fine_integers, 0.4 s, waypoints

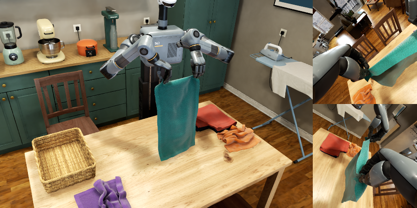R 520 -182 1277, 0 1 -100, 19 98 1, 1, tips 17 35 125, 24 52 125, 6 53 126, -13 48 121. L 519 15 1277, 1 0 -100, -100 1 -1, 0, tips 17 -44 122, 25 -58 122, 6 -53 127, -13 -51 121. Base. Camera 1702 -706 1915, -79 32 -53, 36 93 3
52000,-18249,127667,-2933,-31247,-162,107,1701,3517,12452,2392,5216,12508,560,5333,12650,-1266,4816,12123,51906,1543,127658,-22060,22276,-95,0,1721,-4376,12243,2458,-5829,12226,560,-5314,12685,-1291,-5099,12131,0,0,0

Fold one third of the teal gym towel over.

51976,-18085,127713,-2933,-31258,-125,0,2107,7205,10673,2210,3221,11558,560,3957,11892,-1306,4766,12047,51893,1755,127691,-22070,22275,-124,0,2160,-7226,10686,2418,-4722,11811,560,-3829,11840,-1300,-5091,12132,-10419,481,-973
